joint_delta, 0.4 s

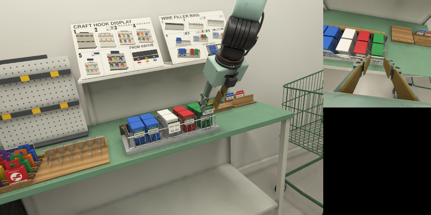R joints -62 40 121 93 -31 -36, 523 565 145, 58 -2 -82, -1 -100 2, 53. Torso joints 151. Base. Camera -180 981 425, 91 -26 -32, -31 -94 -12

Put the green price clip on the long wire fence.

R503525504431508572491 B500500500
